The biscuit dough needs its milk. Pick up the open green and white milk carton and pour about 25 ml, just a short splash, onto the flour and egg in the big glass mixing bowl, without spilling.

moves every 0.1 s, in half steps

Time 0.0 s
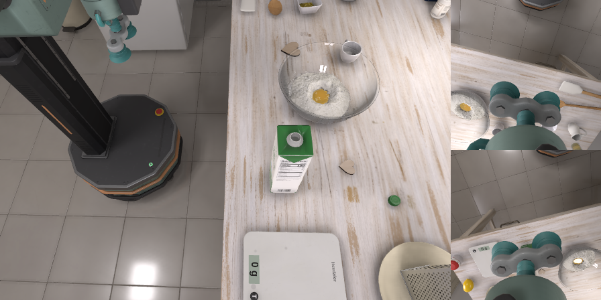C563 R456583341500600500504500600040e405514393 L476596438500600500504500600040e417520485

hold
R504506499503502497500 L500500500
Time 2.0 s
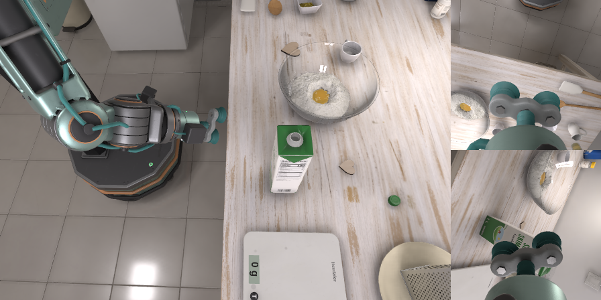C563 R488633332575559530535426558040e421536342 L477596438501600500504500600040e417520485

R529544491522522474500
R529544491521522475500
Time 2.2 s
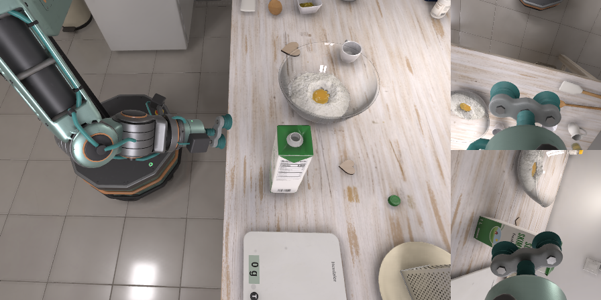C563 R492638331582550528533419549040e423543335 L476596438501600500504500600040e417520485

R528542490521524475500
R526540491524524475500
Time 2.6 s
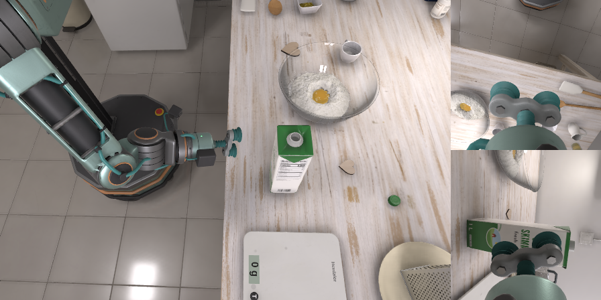C563 R498646329593531520525408529040e424559324 L476596437501600500504500600040e417520485

R525536492521522475500
R522536492521524475500e513592479
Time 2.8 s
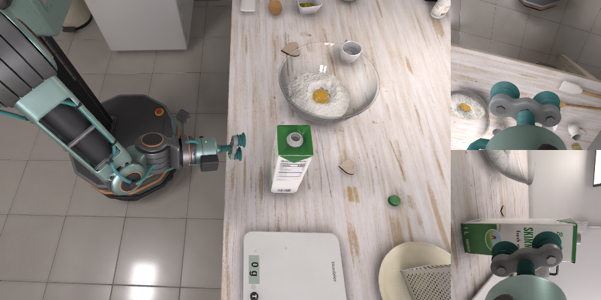C563 R500649329596524516520405522040e425568320 L476596437501600500504500600040e417520485

R522534492522524474500
R519530495521522475500
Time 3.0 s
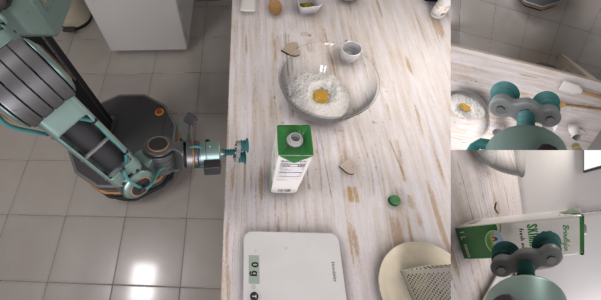C563 R503654328599512507511401511040e427578319 L477596437501600500504500600040e417520485

R516526494519520479500e497582484
R512520495514516483500e489568480
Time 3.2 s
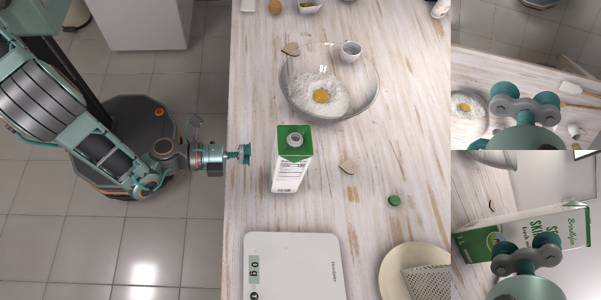C563 R504656327600505500505400504040e427587318 L477596438501600500504500600040e417519485

R507514496510510487500e491554489
R504510499505506493500e498534494
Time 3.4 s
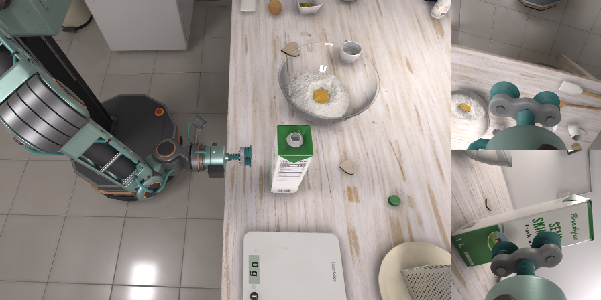C563 R505658327600501497501400500040e426592316 L476596437501600500504500600040e417519485

hold
hold
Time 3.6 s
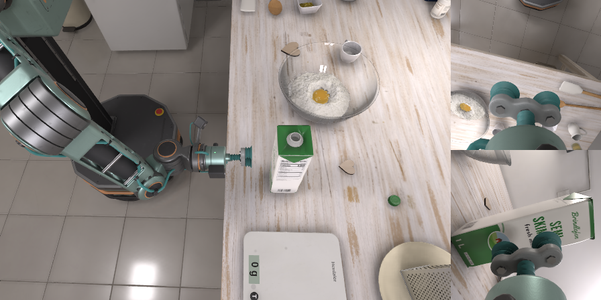C563 R505658327600500496500400500040e426594316 L477596437500600500504500600040e417520485

hold
R500500500
R506508492
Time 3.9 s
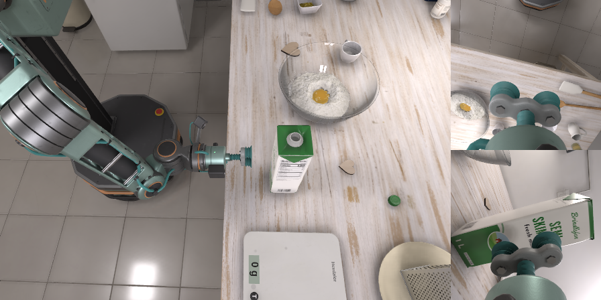C563 R505658327600500496500400500040e426594316 L476596438501600500504500600040e417520485

R514514486502500499460
R530514486
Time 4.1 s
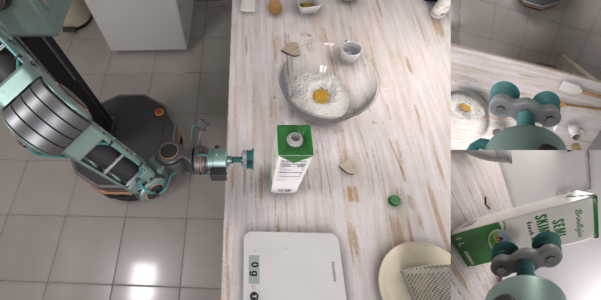C563 R506659326600500496500400500040e426595316 L476596438501600500504500600040e417520485

R542510488500500500500
R542506494
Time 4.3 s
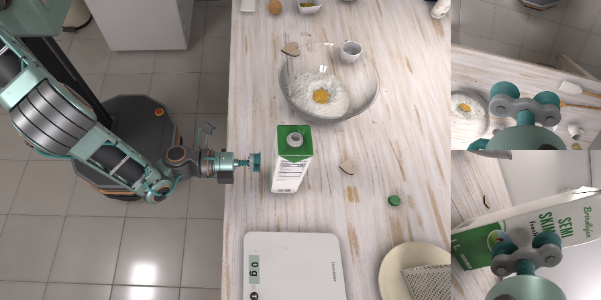C563 R511661324600500496500400500000e427597318 L477596437501600500504500600040e417520485

R536500499
R528498500
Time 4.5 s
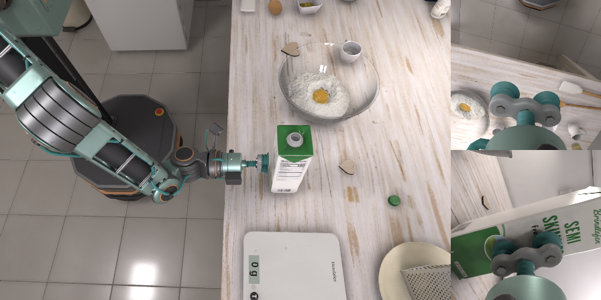C563 R515661324600500496500400500000e428598319 L477596438500600500504500600040e417520485

R520500499
R511502501
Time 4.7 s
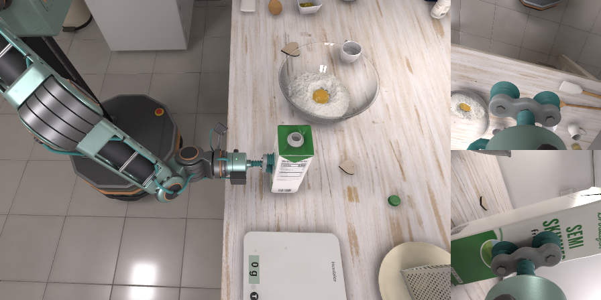C563 R517661323600500496500400500000e429598319 L476596438501600500504500600040e417520485

R508504501
hold
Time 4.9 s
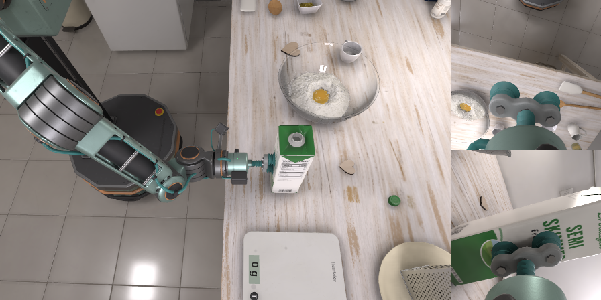C563 R518661323600500496500400500000e429598320 L476596438501600500504500600040e417520485

R503504500
R501500502
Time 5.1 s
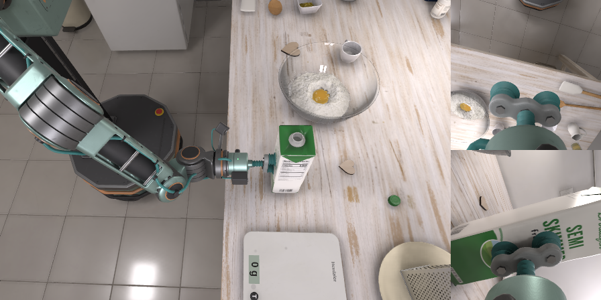C563 R518661323600500496500400500000e429598320 L476596438501600500504500600040e417520485

R501496502
R501488502
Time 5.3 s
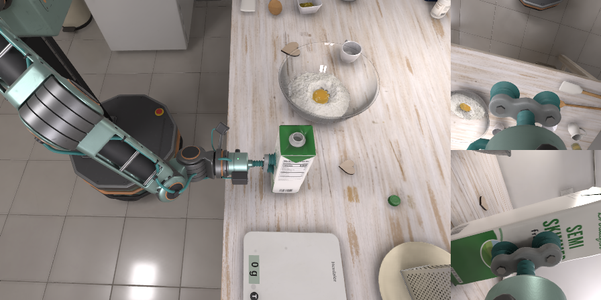C563 R518661323600500496500400500000e429597320 L476596437500600500504500600040e417520485

R498480501
R496468501
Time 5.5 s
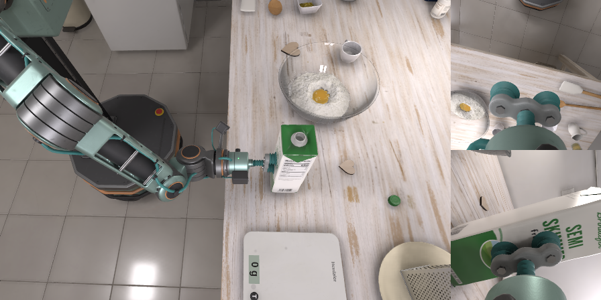C563 R518660323600501496501400500000e429595319 L477596437500600500504500600040e417520485

R496464501 L497498503
R496462501
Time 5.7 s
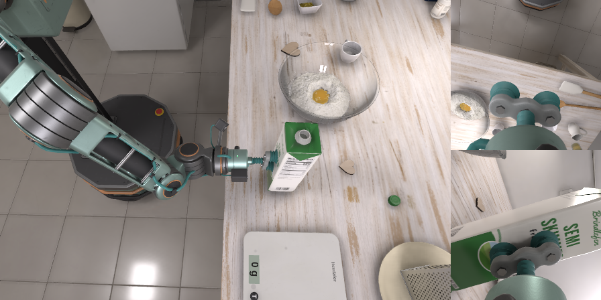C563 R518656323600501496501400499000e428592318 L477596437500600500504500600040e417520485

R497468500
R498480501
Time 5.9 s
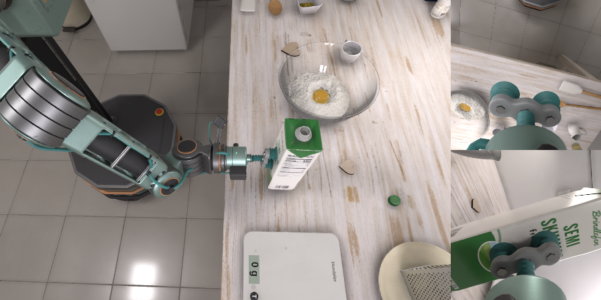C563 R517654323600501496501400500000e427590317 L477596437500600500504500600040e417520485

hold
hold
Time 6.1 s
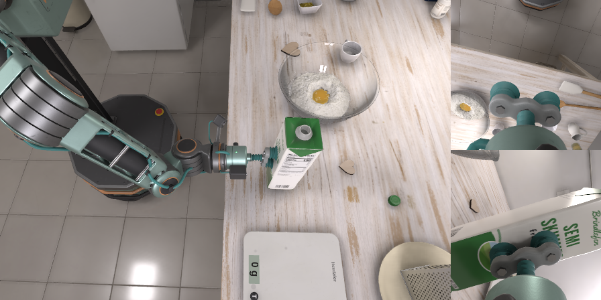C563 R517652323600501496501400500000e427589317 L477596437500600500504500600040e417520485

hold
R500496503499500496500
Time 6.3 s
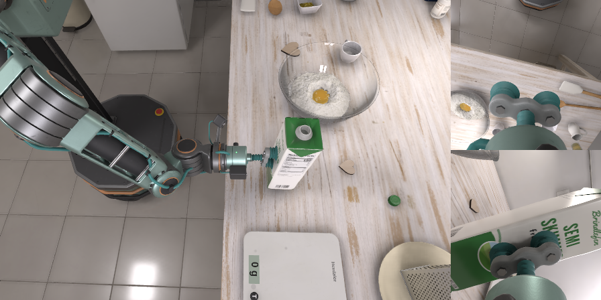C563 R517652323600501496501400500000e427589317 L477596437500600500504500600040e417520485

R500494503495500497500
R501490502487500497500
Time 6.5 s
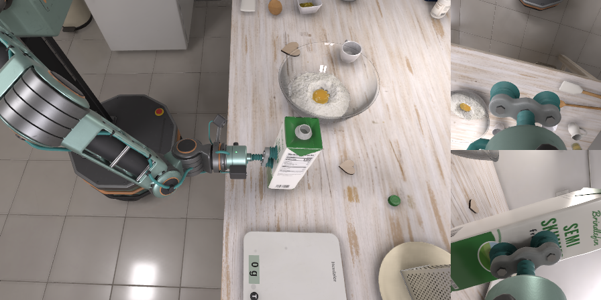C563 R517652323600500496501400501000e427589317 L477596437500600500504500600040e417520485

R505484503480500498500
R509480508473500499500
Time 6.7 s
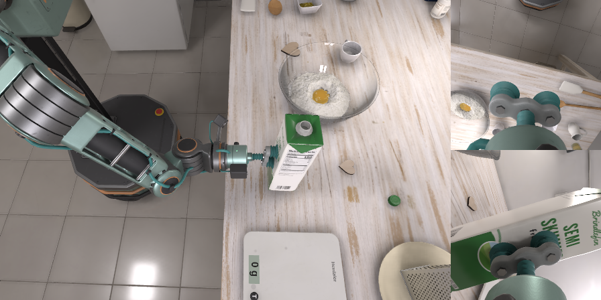C563 R518651324600500496501400508000e427588318 L477596437500600500504500600040e417520485

R516478516467500498500
R523478522465500498500
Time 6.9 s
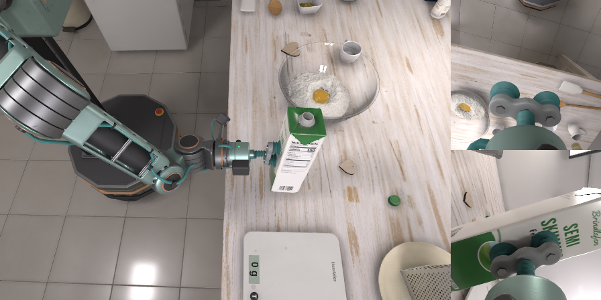C563 R519649325600500496501402519000e429586320 L477596437500600500504500600040e417520485

R532478526463500499500
R537478529462500501500
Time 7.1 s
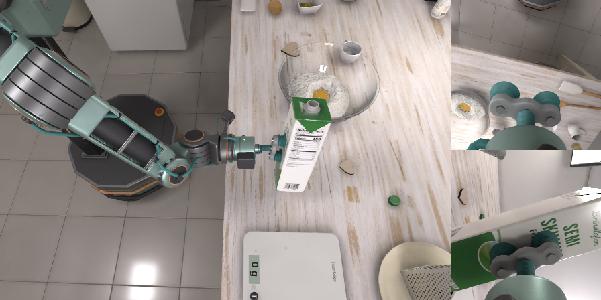C563 R523648328600500496501405532000e431584323 L477596437500600500504500600040e417520485

R540480532460500499500
R541482534460500499500
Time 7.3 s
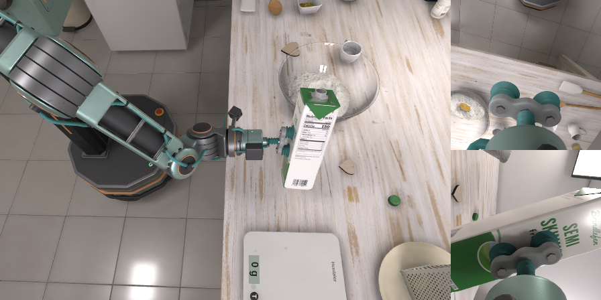C563 R527646331600500496501411546000e434583326 L477596437500600500504500600040e417520485

R542484535462500501500
R542486535462500501500
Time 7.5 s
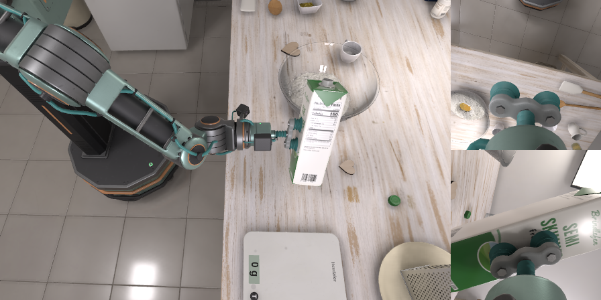C563 R530645334600500496502417555000e437581331 L477596437500600500504500600040e417520485

R541488534462500501500
R538492531462500501500
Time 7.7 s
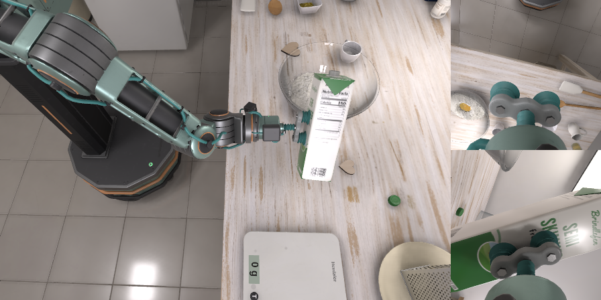C563 R536644338600500496502427569000e439581335 L477596437500600500504500600040e417520485

R532494526462500501500
R522496521463500499500
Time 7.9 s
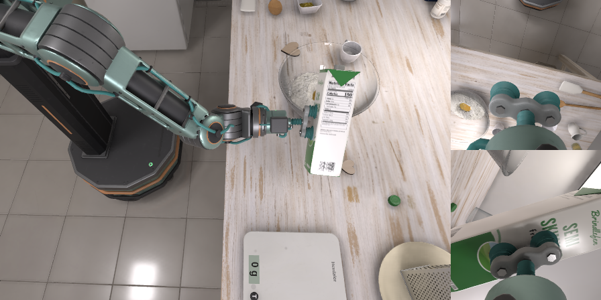C563 R539644340600500496503435576000e442581339 L477596438500600500504500600040e417520485

R517494514466500500500
R512496511472500500500
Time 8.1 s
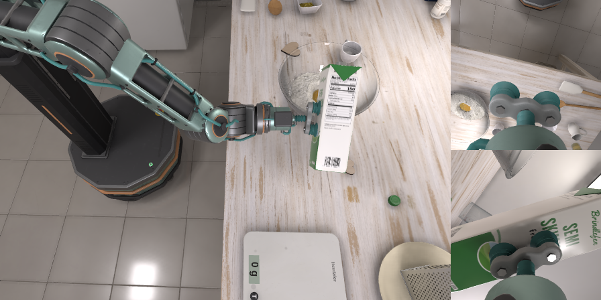C563 R542644342600500496503448585000e443580342 L477596437500600500504500600040e417520485

R505494506476500499500
R501496504480500498500
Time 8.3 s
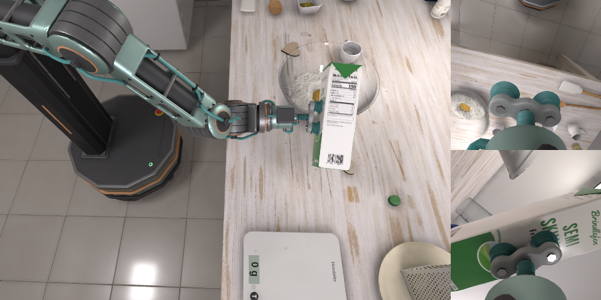C563 R543644343600500496503455589000e444580344 L477596437500600500504500600040e417520485

R500496503486498499500
R498496501489498499500
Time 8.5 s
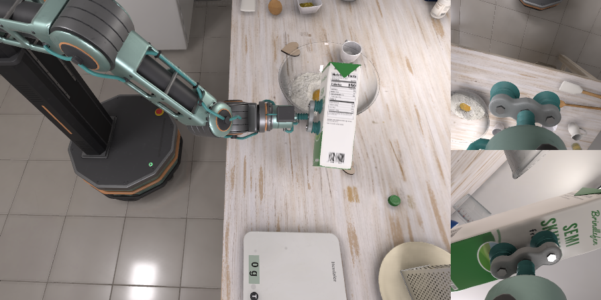C563 R543644343600500496503460592000e444580345 L477596437500600500504500600040e417520485

hold
hold
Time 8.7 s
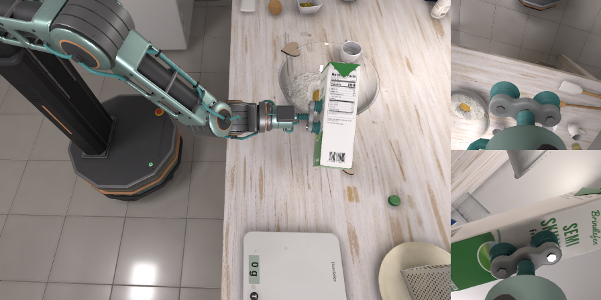C563 R543644343600500497503462592000e444579345 L477596437500600500504500600040e417520485

hold
hold
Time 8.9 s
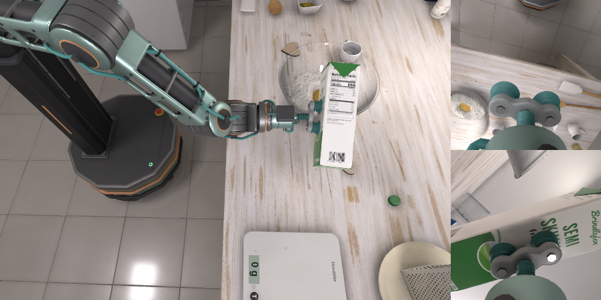C563 R543644343600500497503462592000e444579345 L477596437500600500504500600040e417520485

hold
R498494501
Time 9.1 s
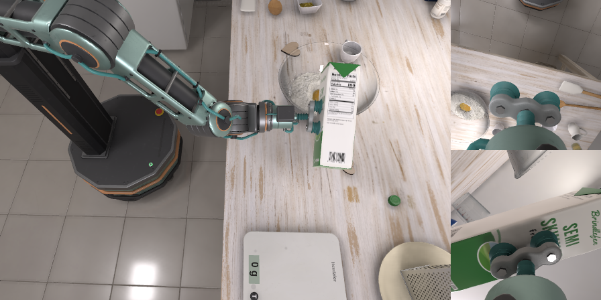C563 R543644343600500497503462592000e444579345 L477596437500600500504500600040e417520485

hold
hold
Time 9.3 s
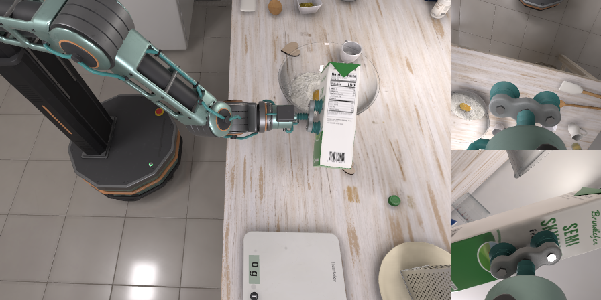C563 R543644343600500497503462592000e444579345 L477596437500600500504500600040e417520485

hold
R498496501496500498500
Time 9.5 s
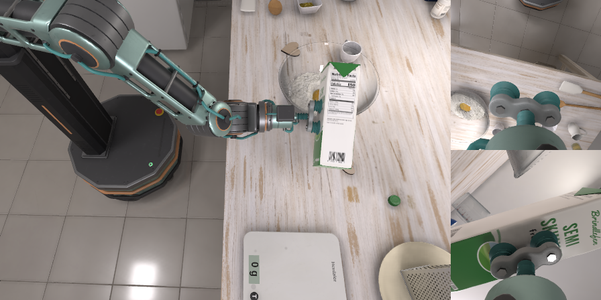C563 R543643343600500497503462592000e444579345 L477596437500600500504500600040e417520485

hold
R498494501493498498500
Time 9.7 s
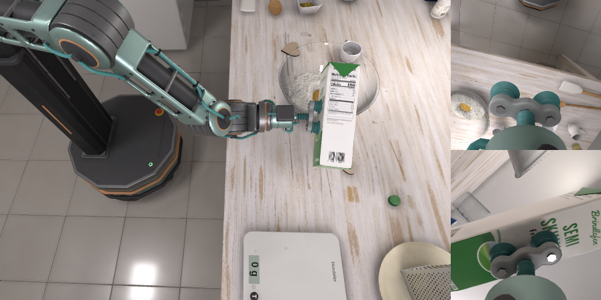C563 R543644343600500496504463593000e444579345 L477596437500600500504500600040e417520485

R498494501493498498500
R500496500492500499500
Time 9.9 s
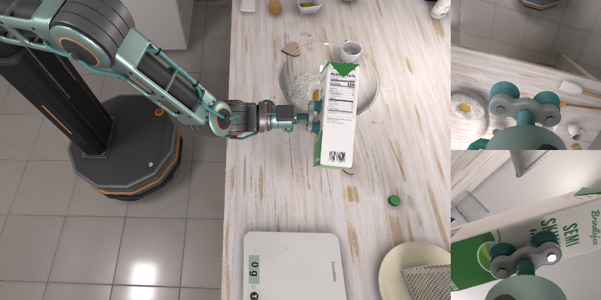C563 R543643343600500497503465593000e445579346 L477596437500600500504500600040e417520485

R498496501492500499500
R500496503492498499500
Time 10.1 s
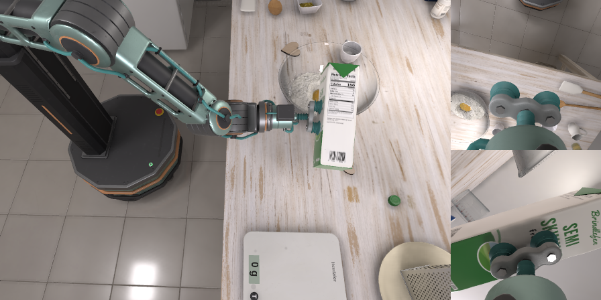C563 R543644343600500496504467594000e445579346 L477596437500600500504500600040e417520485

R500496503493498498500
R498496501493500498500
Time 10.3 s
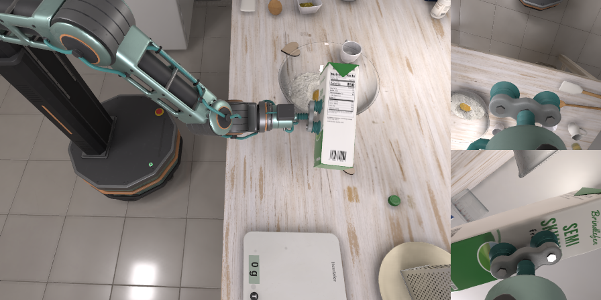C563 R543643343600500497503469595000e445579347 L477596437500600500504500600040e417520485

hold
hold
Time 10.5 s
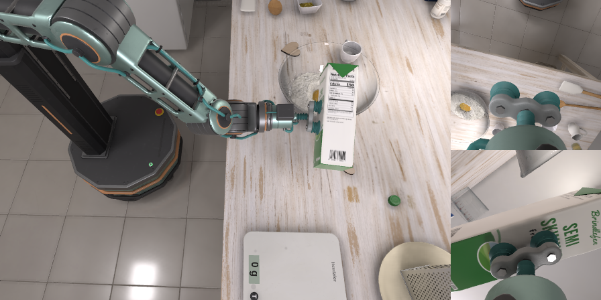C563 R543644343600500496504471596000e445578347 L477596437500600500504500600040e417520485

hold
hold
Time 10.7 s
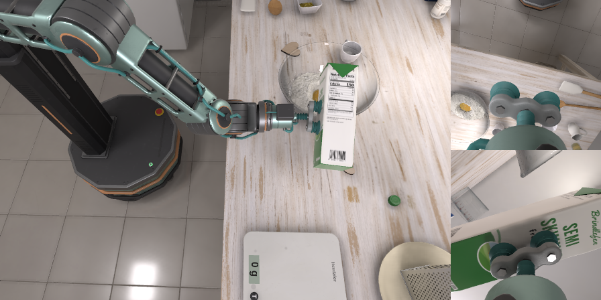C563 R543644343600500496504471596000e445578347 L477596437500600500504500600040e417520485

hold
hold
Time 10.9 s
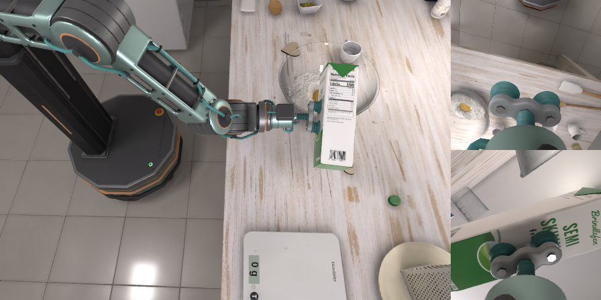C563 R543644343600500496504471595000e445578347 L477596437500600500504500600040e417520485

hold
hold
